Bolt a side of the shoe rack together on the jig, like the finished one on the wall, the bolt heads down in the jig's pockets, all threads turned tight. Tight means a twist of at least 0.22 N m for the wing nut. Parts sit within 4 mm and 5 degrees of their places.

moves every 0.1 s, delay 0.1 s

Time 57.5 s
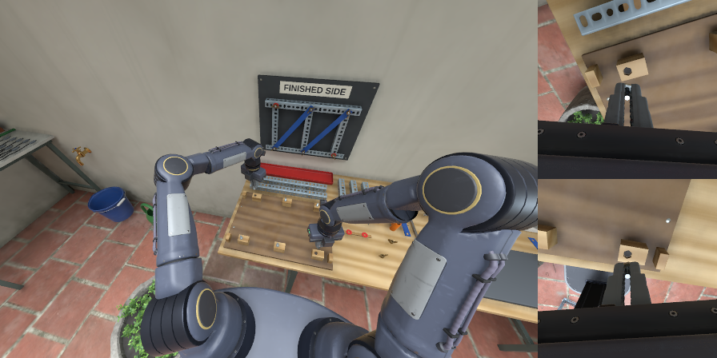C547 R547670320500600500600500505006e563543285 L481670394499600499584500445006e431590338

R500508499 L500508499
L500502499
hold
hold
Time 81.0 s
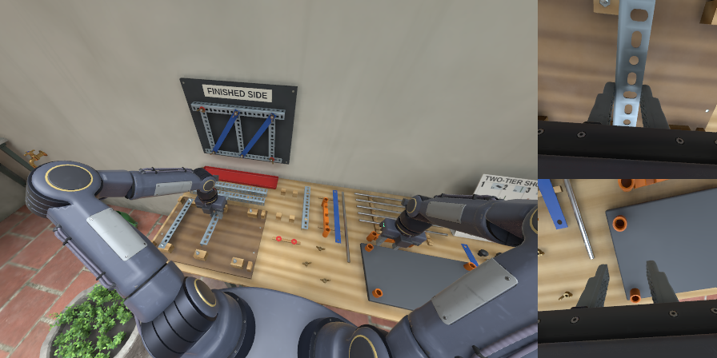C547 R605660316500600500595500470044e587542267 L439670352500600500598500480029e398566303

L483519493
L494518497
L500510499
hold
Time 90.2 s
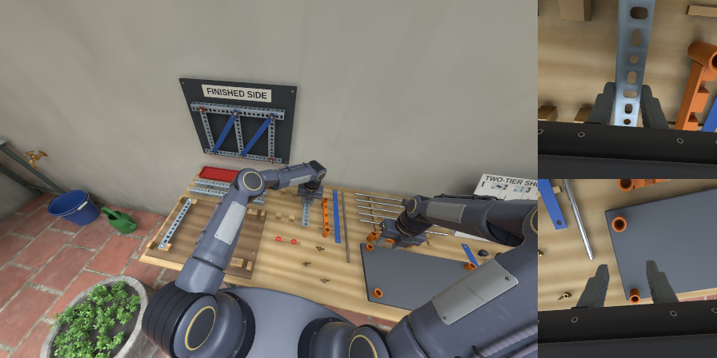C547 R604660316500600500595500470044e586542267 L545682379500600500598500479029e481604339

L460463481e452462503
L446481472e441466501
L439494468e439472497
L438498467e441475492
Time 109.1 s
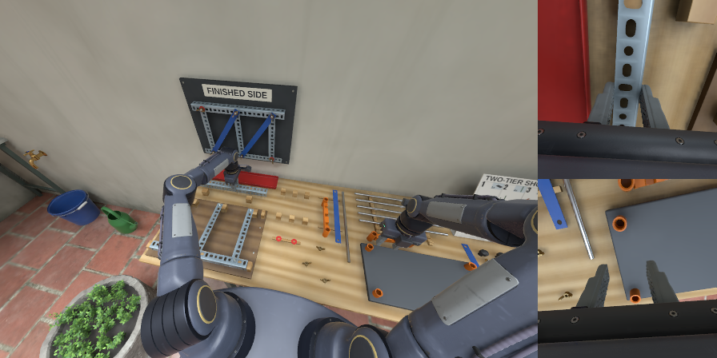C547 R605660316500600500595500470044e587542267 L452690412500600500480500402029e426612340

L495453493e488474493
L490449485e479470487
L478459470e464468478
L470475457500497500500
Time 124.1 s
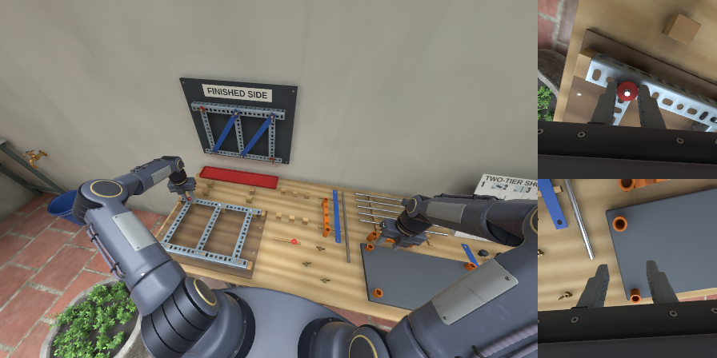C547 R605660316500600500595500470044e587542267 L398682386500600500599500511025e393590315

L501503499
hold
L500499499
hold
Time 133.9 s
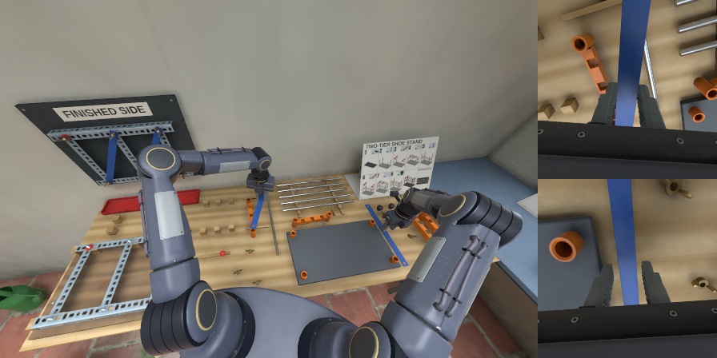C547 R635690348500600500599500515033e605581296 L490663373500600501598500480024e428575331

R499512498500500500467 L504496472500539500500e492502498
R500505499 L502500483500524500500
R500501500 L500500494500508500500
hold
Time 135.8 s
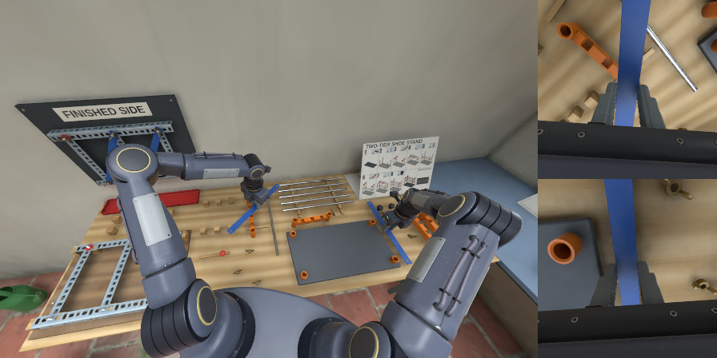C547 R635691348500600500599500515024e604581296 L484659358500600501577500436024e419570324

R491438500500505500500 L434499488499482500500e464486462
R481443500499511500500 L434499488499482500500e470485460
R464454501500514500500 L434499488500481500500e476484459
R449471501500514500500 L439499488500482501500e483485463
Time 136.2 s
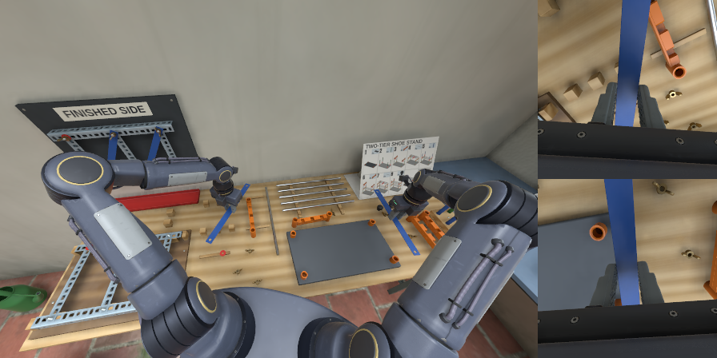C547 R629664348500600500600500505024e599565290 L455659354501600500593500463024e405564308

R441486501500514500500 L449499490500482501500e489488470
R437496501500514500500 L462499492500483500500
R438500501500514500500 L480499496500489500500
R437500501500514500500
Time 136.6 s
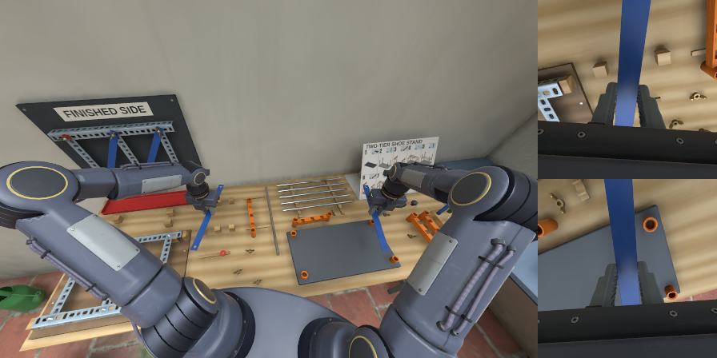C547 R604659349501600500599499484024e587554288 L435659350500600500599500488024e400558295

R436499502500514501500
R438499501500514501500
R438499501500514500500
R437499500500514500500
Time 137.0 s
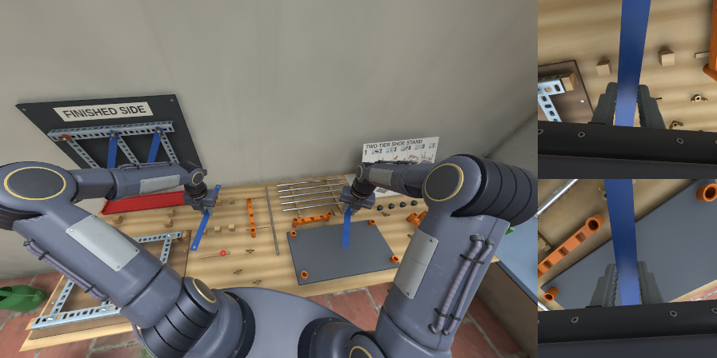C547 R577659350500600500593500464024e574550290 L435659350500600500599500489024e400558294

R435499501500515501500
R438499501500514501500
R438500501500514500500
R442499500500514500500
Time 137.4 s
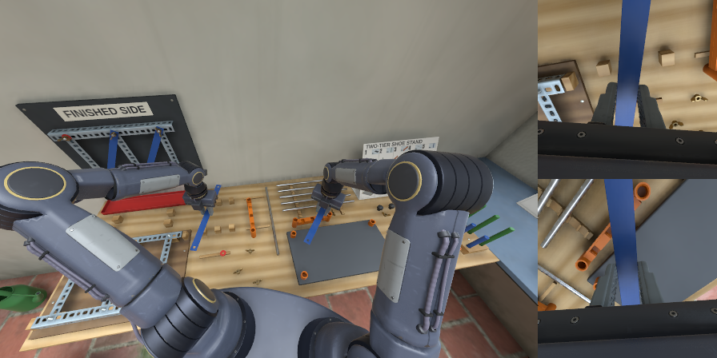C547 R550659351500600500583500445024e559548292 L435659350500600500599500489024e400558294

R455499500500514501500
R466499500500514501500
R482499500500509500500
hold
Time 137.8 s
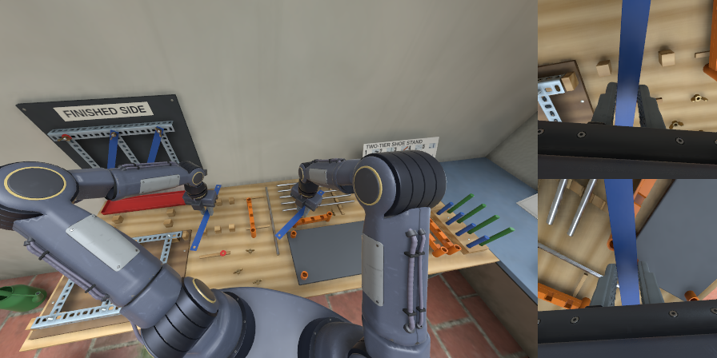C547 R532659351500600499571499429024e546549293 L435659350500600500599500489024e400558294

R501499499
hold
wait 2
R502499498
hold
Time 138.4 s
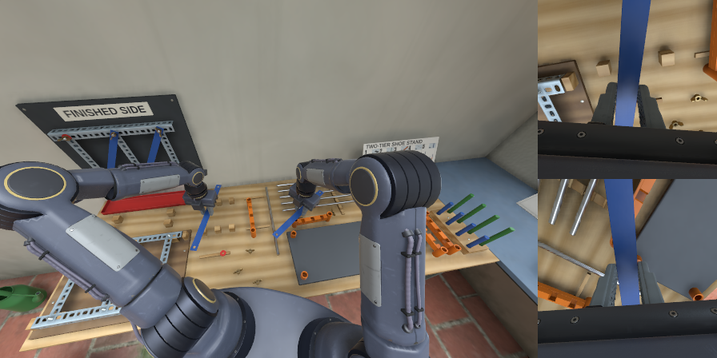C547 R531659352500600499570499429024e544549294 L435659350500600500599500489024e400558294

hold
hold
R501499499
B496505503
B488514507
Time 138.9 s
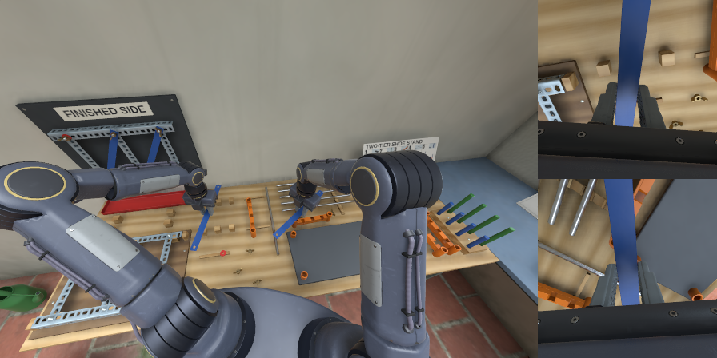C547 R532659351500600499570499429024e544549293 L435659350500600500599500489024e400558294

B480525512
L498499497 B472534517
B466540521
B461545524
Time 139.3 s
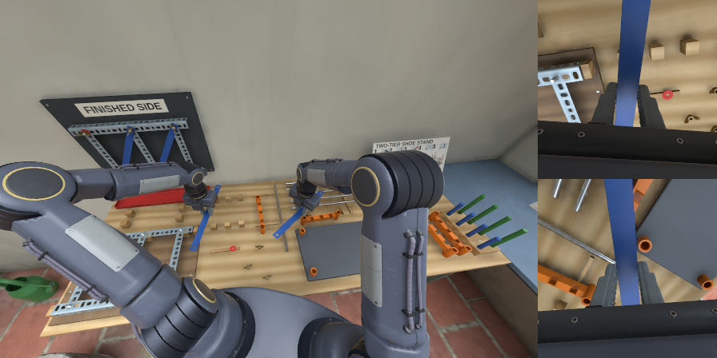C547 R531659351500600499570499429024e544549293 L435659350500600500599500489024e400557293

B459548526
B458550527
L500499499 B459549526
B463544523
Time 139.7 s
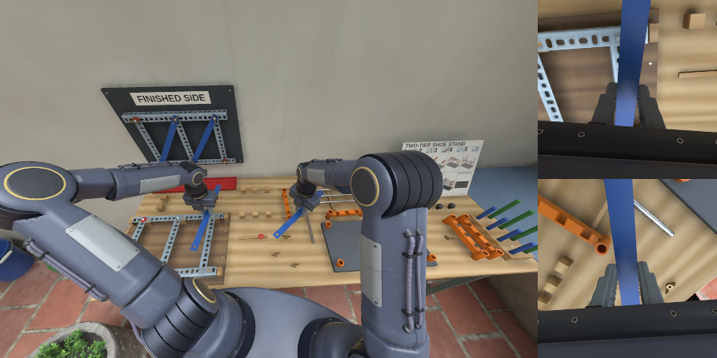C547 R532659351500600499570499429024e544549293 L435659350500600500599500489024e400558294

B467539521
B474532517
B481524513
B488514507
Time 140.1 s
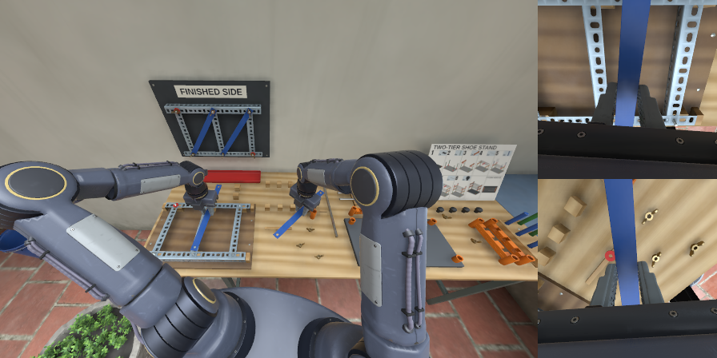C547 R532659352501600499570499429024e546549294 L436659351500600500599500489024e401558295

B495507503
B498510504
B496521510
B493535516
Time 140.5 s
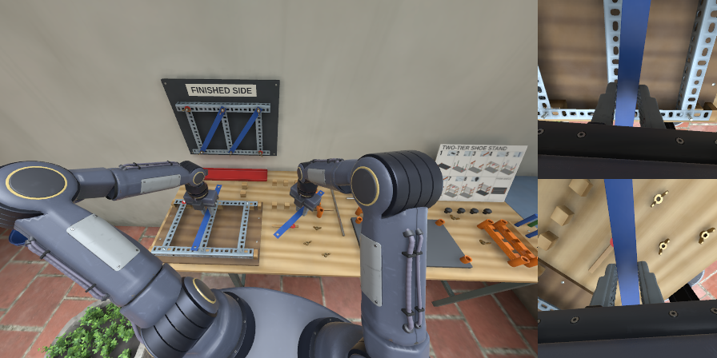C547 R532659352500600499570500429024e544549294 L435659350500600500599500489024e400558295

B490547520
B488556523
B487560526
B486562527
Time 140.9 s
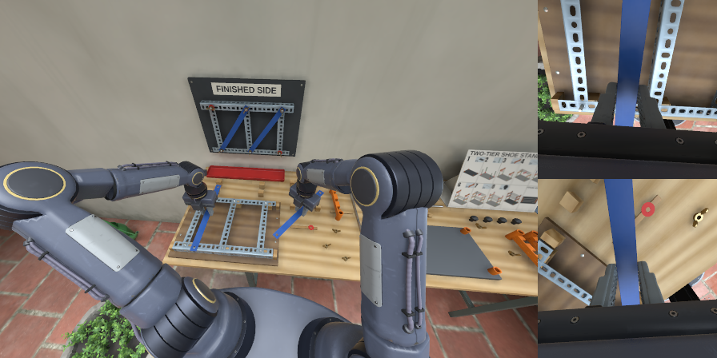C547 R531659351500600499570499429024e544549293 L435659350500600500599500489024e400557294

B487560526
B487558526
B489552523
B491542518
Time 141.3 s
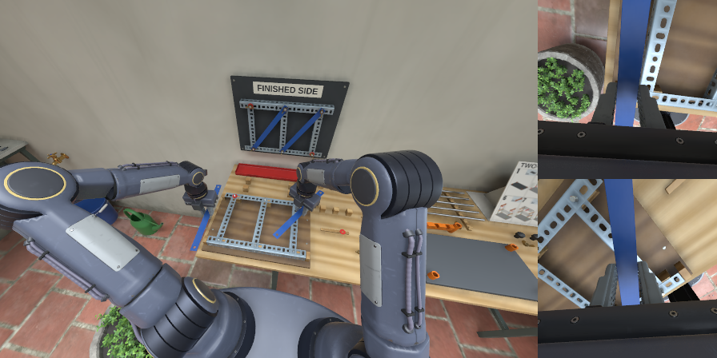C547 R532659351501600499570499429024e545549293 L435659350500600500599500489024e400558294

B493532514
B496519509
hold
hold
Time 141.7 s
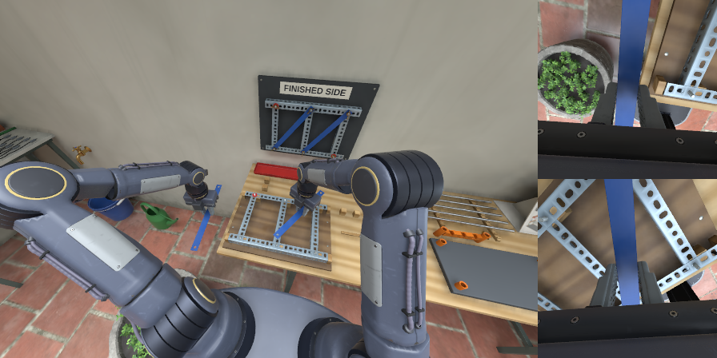C547 R533659351501600499570499429024e546549293 L436659350500600500599500489024e402558294

hold
hold
hold
hold
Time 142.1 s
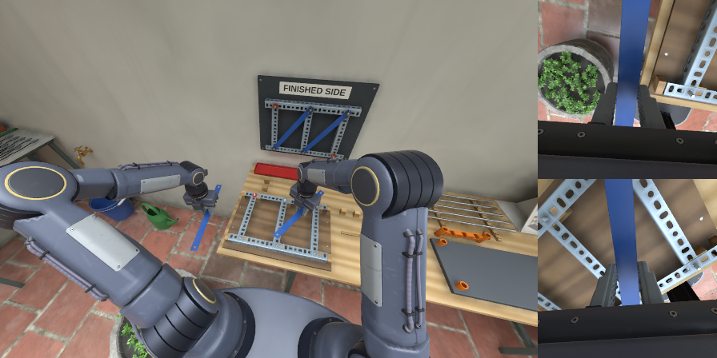C547 R532659351500600499570499429024e544549293 L435659350500600500599500489024e400558294

hold
R502511499
R503523499
R503531499501501501500 L500499499
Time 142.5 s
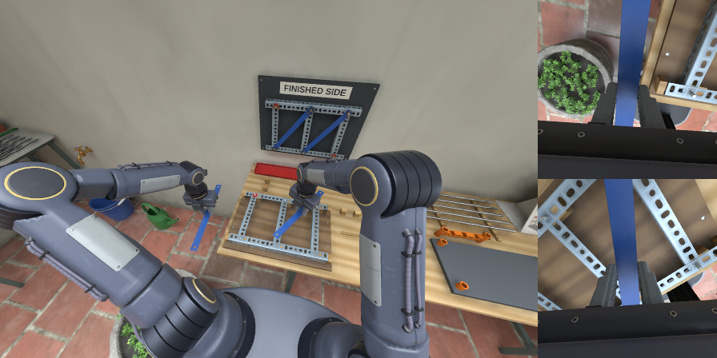C547 R532661352500600499570499429024e544550294 L435659350500600500599500489024e400558294

R503531499
R502525498
R501517498
R500508498
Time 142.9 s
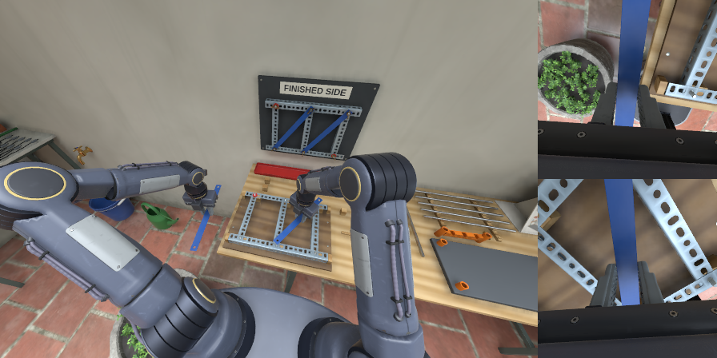C547 R533673351500600500569500428024e543556300 L435659350500600500599500489024e400558294

hold
R501499499
hold
R501500499
R498502497
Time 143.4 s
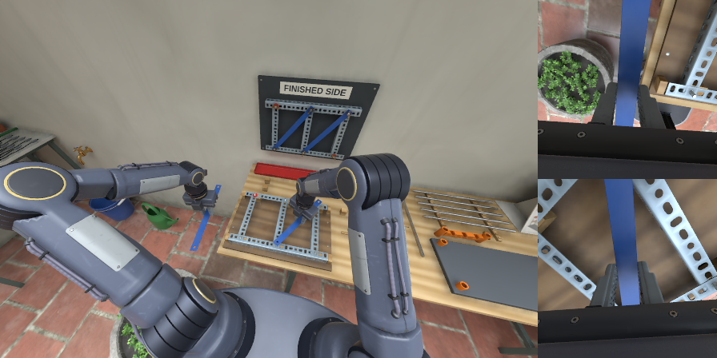C547 R533676351500600500569500428024e543557302 L435659350500600500599500489024e400558294

R496505494
R496507495
R499506498
R501506499
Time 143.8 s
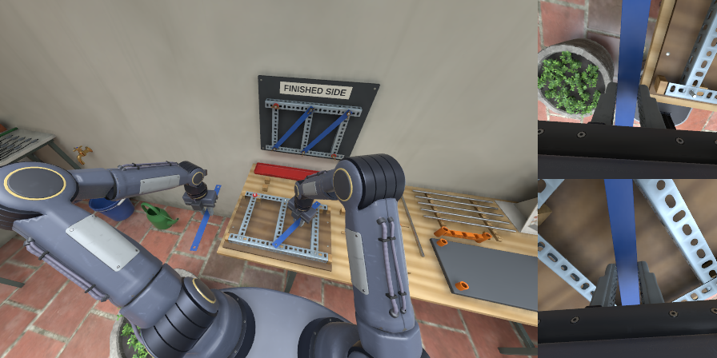C547 R531679350500600500569500428024e542558302 L435659350500600500599500489024e400558294

R501505499
R500504499
R500505499
R500508499
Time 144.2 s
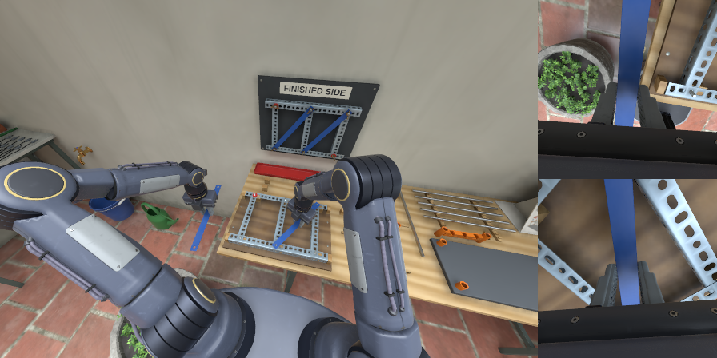C547 R531680350500600500569500428024e542559304 L435659350500600500599500489024e400558294

R500510499
R501511499500500500500
R501511499
R501511499
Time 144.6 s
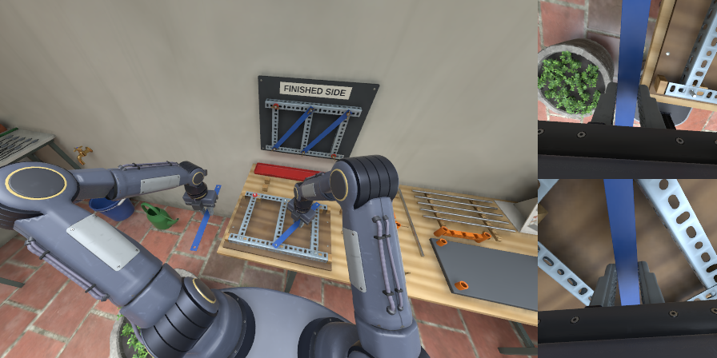C547 R531682351500600500569500428025e541560305 L435659351500600500599500489024e400558295

hold
hold
hold
R501494498
R501481498
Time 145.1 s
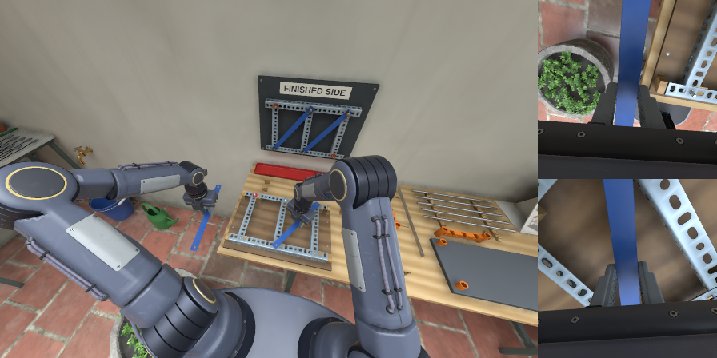C547 R531682351500600500569500428025e541561305 L435659351500600500599500489024e400558295

R500472499
R500474498
R501491499
R501507499
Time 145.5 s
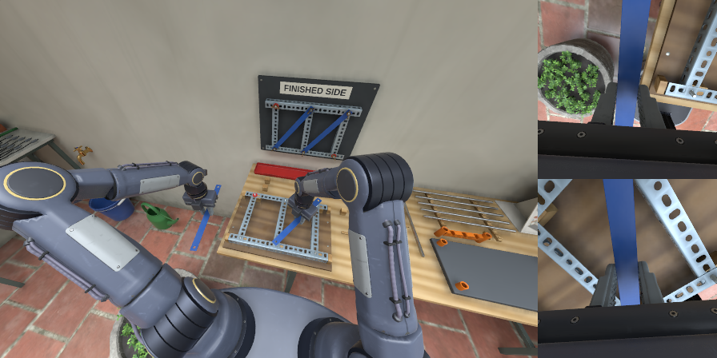C547 R531673350500600500569500428024e542555300 L435659350500600500599500489024e400558294

R501510499
hold
hold
hold
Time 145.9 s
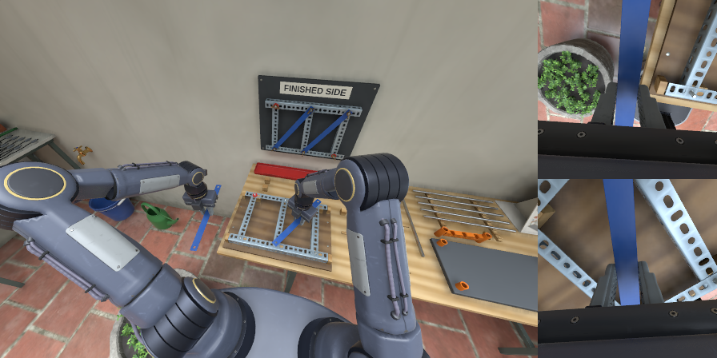C547 R531676350500600500569500428024e542557301 L435659350500600500599500489024e400558294

R500506499
R500513499
R500513499
R500508499500500500500
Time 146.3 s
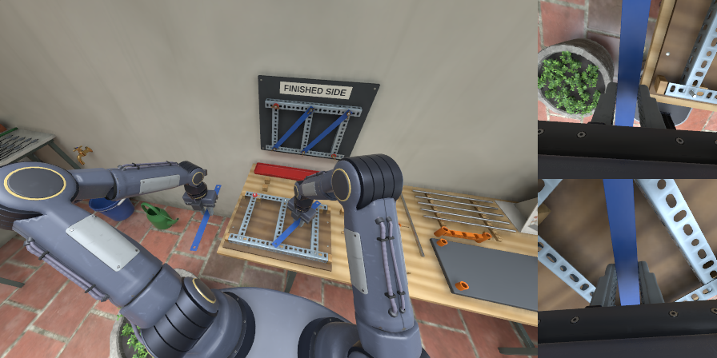C547 R531680350500600500569500428024e541558302 L435659350500600500599500489024e400558294

R501505499
R501504499
R501505499
R500505499
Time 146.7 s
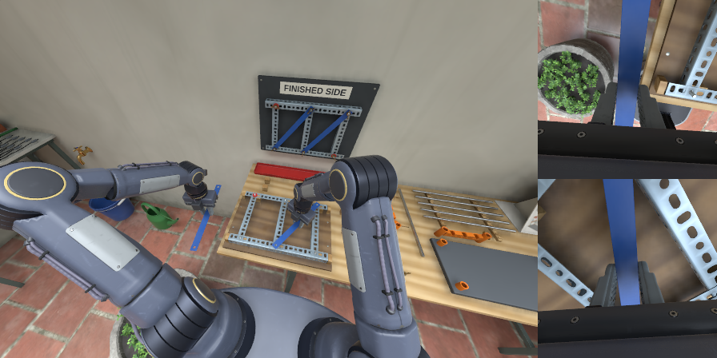C547 R531682350500600500569500428025e541560304 L435659350500600500599500489024e400558294

R500507499
R500510499
R501512499
R501513499
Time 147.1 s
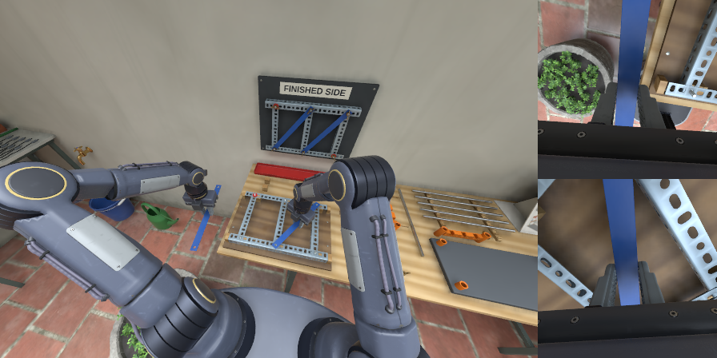C547 R531683351500600500569500428025e541561305 L435659351500600500599500489024e400558295

R501511498
hold
hold
hold
R501494498
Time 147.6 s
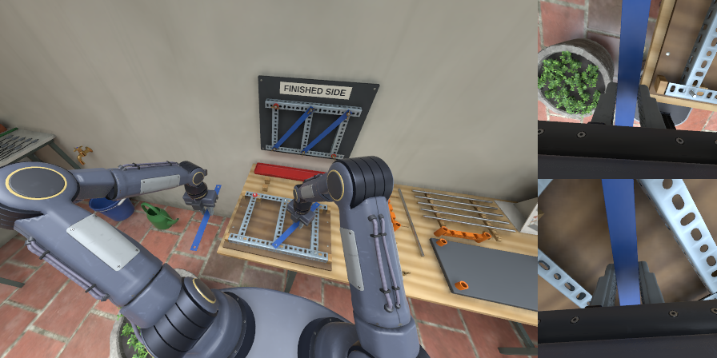C547 R531684351500600500569500428025e541562306 L435659351500600500599500489024e400558295

R501481498
R500472499
R500475498
R501492498
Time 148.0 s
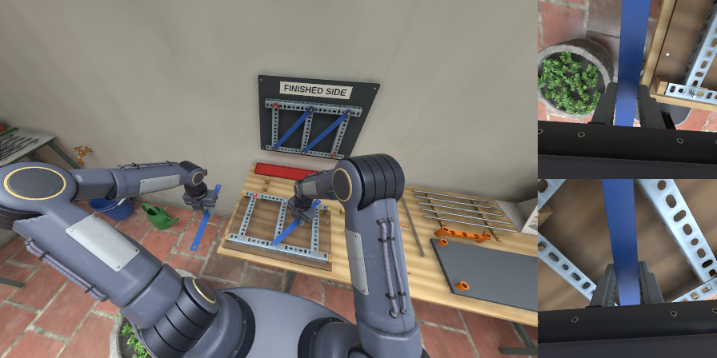C547 R531677350500600500570500428024e541558302 L435659350500600500599500489024e400558294

R501507499
R500509499
R500503499
hold
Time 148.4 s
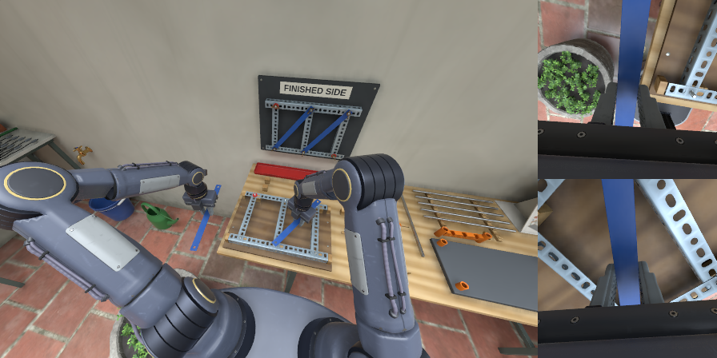C547 R531678350500600500570500428024e541558302 L435659350500600500599500489024e400558294

R501499499
R502500500
R504503502
R507506505
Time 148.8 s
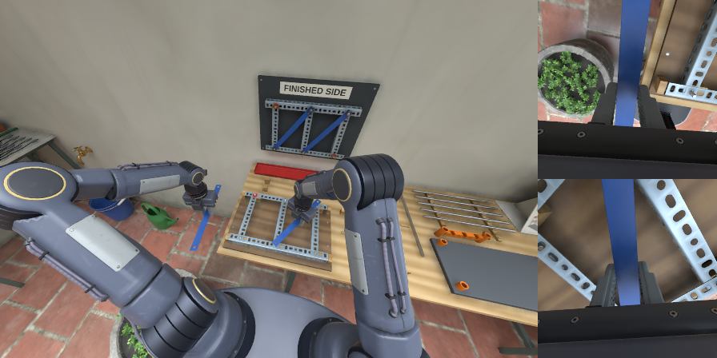C547 R531678350500600500569500428024e541558302 L435659350500600500599500489024e400558294

R508508506
R508508506
R505507503
R502506500
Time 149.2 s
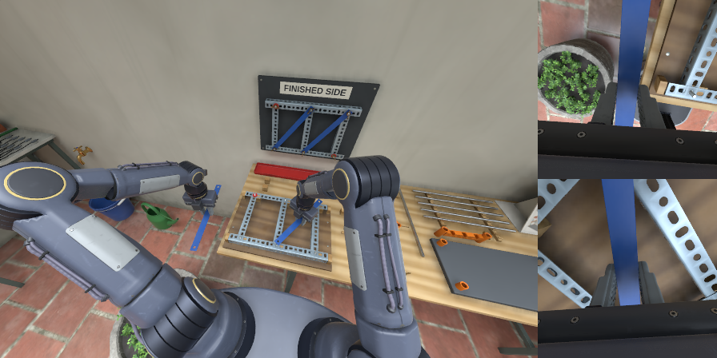C547 R534682353500600500569500428024e543561305 L435659350500600500599500489024e400558294

R501506499
R501505499
R501504499
R501505499
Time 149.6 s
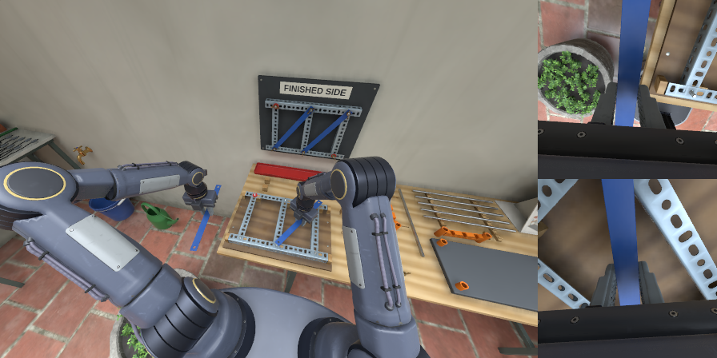C547 R534684353500600500570500428024e543563306 L435659350500600500599500489024e400558294

R501508499
R501510499
R501513499
R501514498
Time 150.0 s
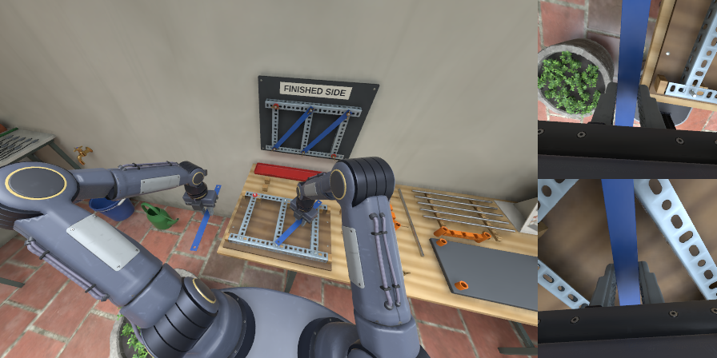C547 R534685354500600500570500428025e543564307 L435659351500600500599500489024e400558295

R501511498
hold
hold
R501502498
R501496498
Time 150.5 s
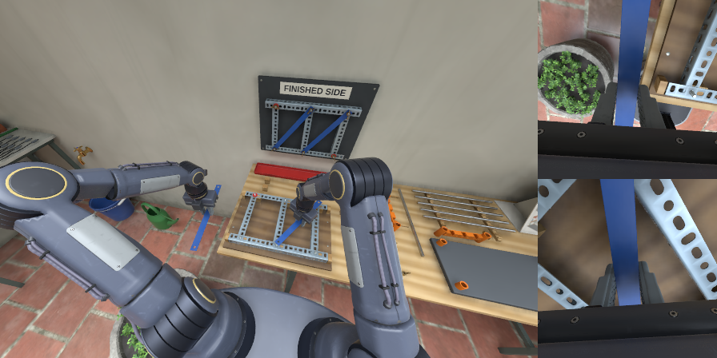C547 R535686354500600500570500428025e543564308 L435659351500600500599500489024e400558295

R501489498
R500485498
R500489498
hold
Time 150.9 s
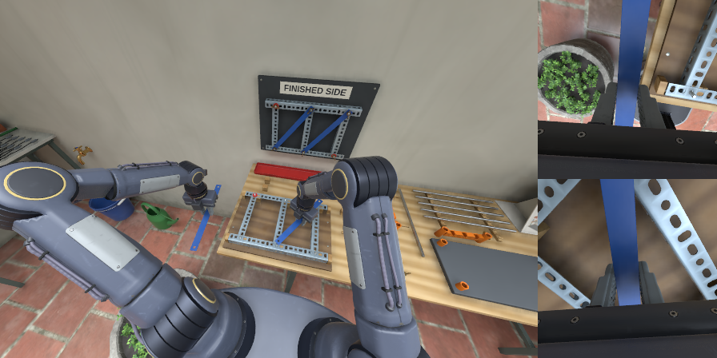C547 R534683353500600500569500428024e543562306 L435659350500600500599500489024e400558294

R501499499
hold
R500498498
R498491496
R496485494
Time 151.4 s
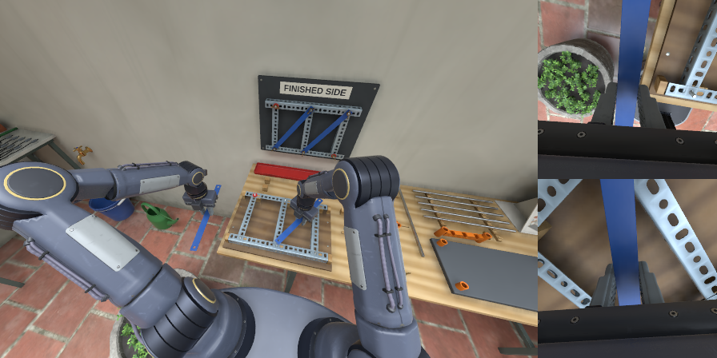C547 R534682353500600500569500428024e543561305 L435659350500600500599500489024e400558294

R496495495
R499510497
R500511499
hold
